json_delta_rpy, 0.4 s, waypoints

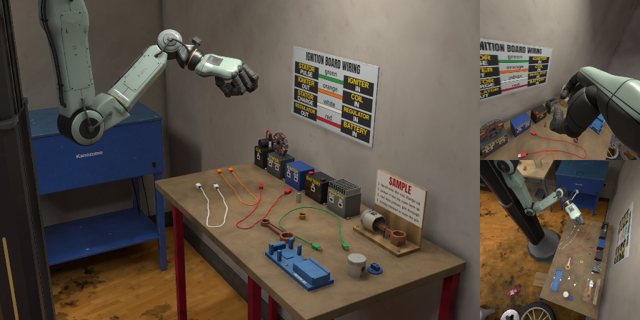R 550 110 331, 52 12 -85, 68 -66 32, 15, tips 22 33 129, 23 80 130, 8 52 90, -13 48 80. Base. Camera 217 -1505 734, 18 92 -35, 98 -19 0

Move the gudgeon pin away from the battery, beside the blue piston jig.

{"arm": {"position": {"x": 0.7, "y": 0.3, "z": -105.0}, "thumb": {"thumb_x": 0.0, "thumb_y": -0.1, "thumb_z": 0.0}, "index": {"index_x": 0.4, "index_y": -0.1, "index_z": -0.1}, "middle": {"middle_x": -0.1, "middle_y": 0.0, "middle_z": 0.1}, "ring": {"ring_x": 0.0, "ring_y": 0.0, "ring_z": 0.1}}}
